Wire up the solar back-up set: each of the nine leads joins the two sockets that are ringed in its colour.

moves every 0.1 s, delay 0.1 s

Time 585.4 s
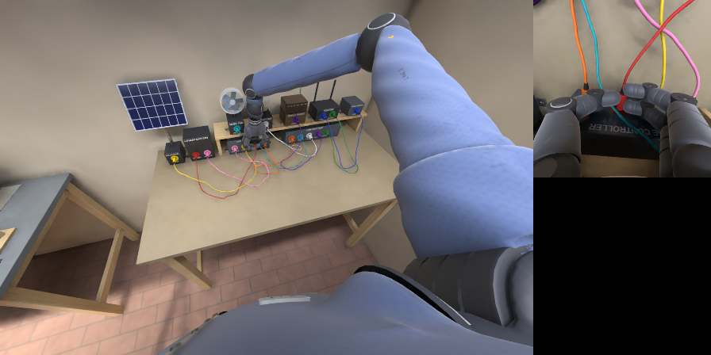C549 R489662447496599512406500466003t500486660i515511659m485513661e578528388 E485549

R498498502t500497497i500508499m500505497
R498498500t500483499i500519501m500517499
R499498499t500480501i500520502m500519500
Rt500479502m500519501
Rt500484502i500506500m500515500
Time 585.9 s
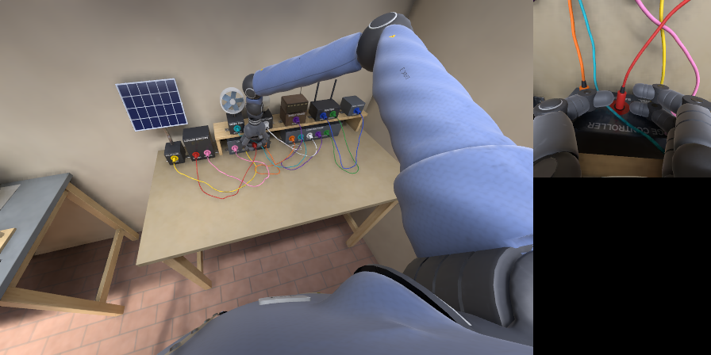C549 R489661446495599512406500466031t500473658i515528660m485526660e578528387 E485549

R501498497t500487504i500498500m500502500
R502490494500500500500t500502502i500492498m500490498
R504481489t500515497i500486495m500481495
R506474476t500526491i500482492m500478492e516485495
R510471462t500501499i500507502m500506502e523480492
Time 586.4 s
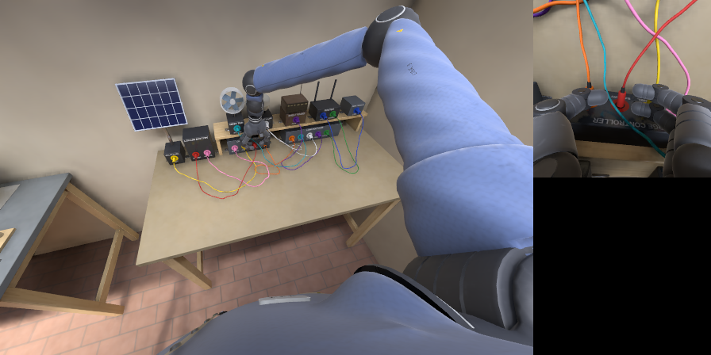C549 R490656443496599513406500466028t500471659i515521657m485522657e581525386 E485549

R518471453m500515505e533480489
R529474451499500500500e540485487
R542478463498501500500t500494501m500507502e548489484
R552484479m500501500e553494481
R558490492m500499500e552499480
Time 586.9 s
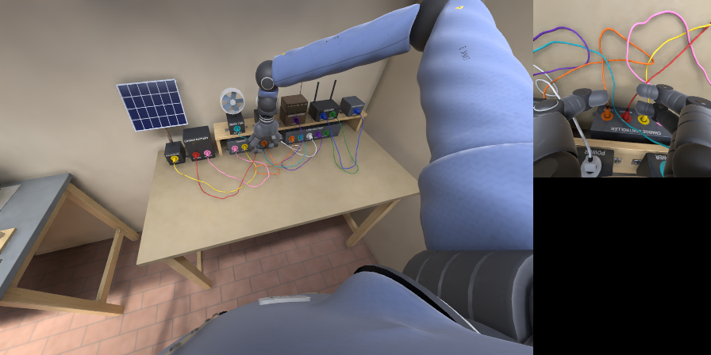C549 R506643422495599513406500467040t500468659i515530660m485532660e601514380 E485549

R559494500498501500500e550503479
R559494504498501500500e546503478
R559493502e545503476
R559489501499501500500e546504473
R560488499e545505471
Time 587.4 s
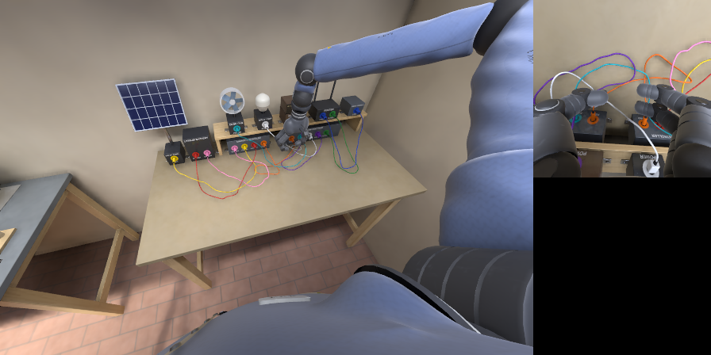C549 R538639422494599511405498468041t500467659i515531660m485531660e629514366 E485549

R560488499499501499500e542505471
R560487499498501499500e540506470
R559488500498501500500e538507469
R559488499e535508469
R559487499499501499500e533509469
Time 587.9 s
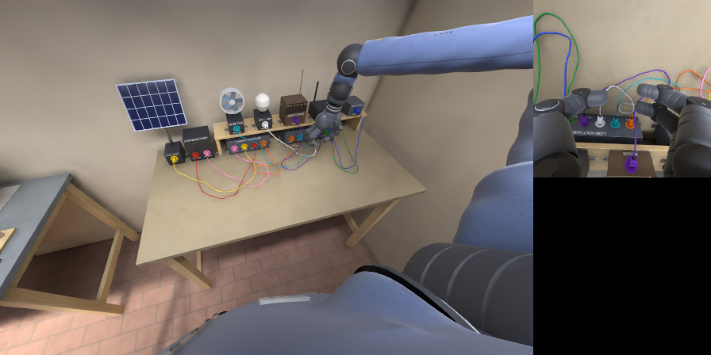C549 R571633423493599508405496469041t500467659i515531660m485531660e653516348 E485549

R560488499499502499500e530510470
R559488499e528510470
R558487499499501500500e525511472
R559487499e522512474
R559488500499501499500e519511476
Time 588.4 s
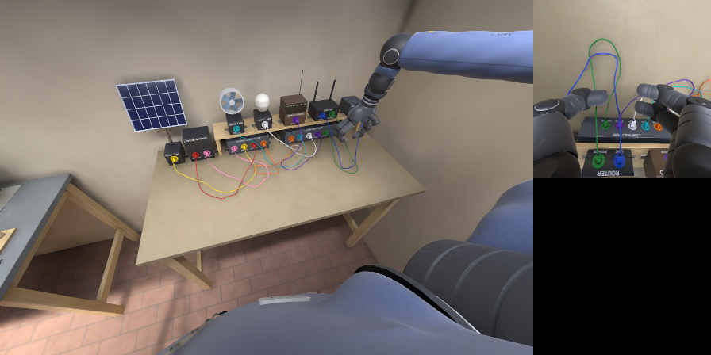C549 R600628422493599507404495471041t500467659i515531660m485531660e670522330 E485549

R558488500e516512479
R554488499e513510482
R549489499500501499500e510507485
R540490499
R531492500
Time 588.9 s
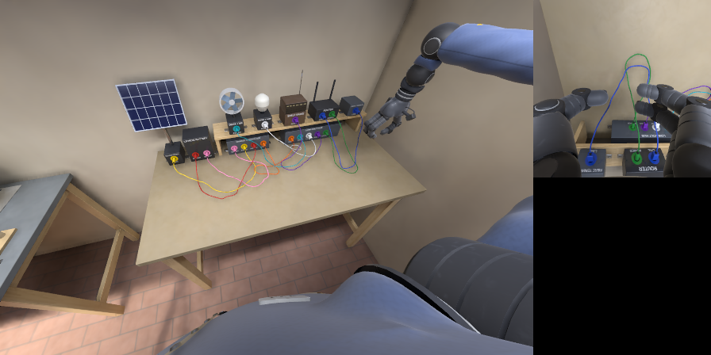C549 R633622423492599506404494472041t500468659i515531660m485531660e679528318 E485549

R522494499
R511495499
hold
hold
hold
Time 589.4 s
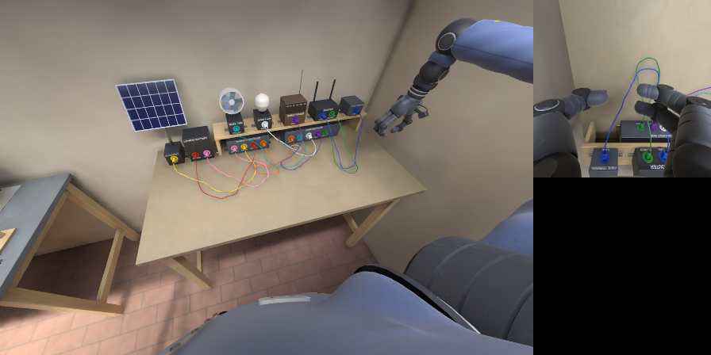C549 R642620423493600506404495473041t500468659i515531660m485531660e681530314 E485549

hold
hold
hold
hold
R499498499
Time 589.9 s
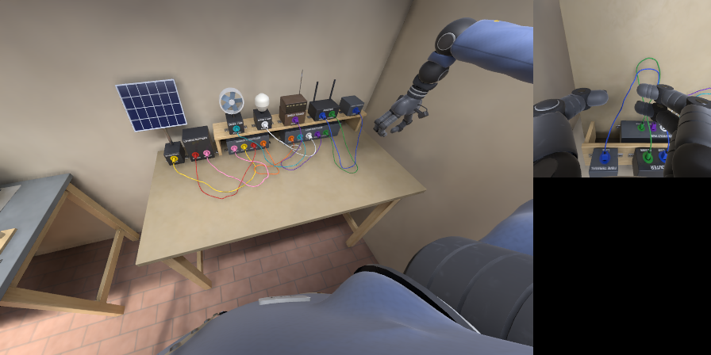C549 R642620423493600506404495473041t500468659i515531660m485531660e681530314 E485549

hold
hold
hold
hold
hold
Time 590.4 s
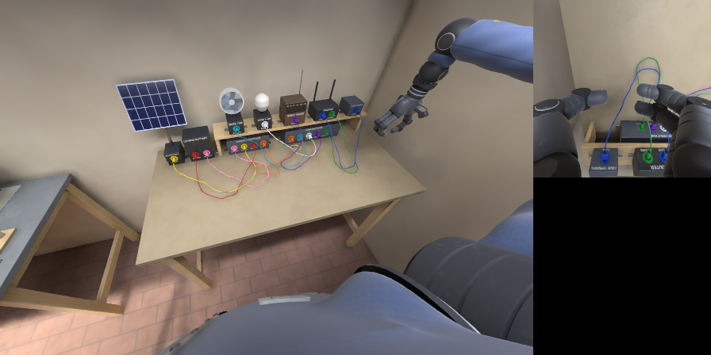C549 R642620423493600506404495473041t500468659i515531660m485531660e681530315 E485549

done
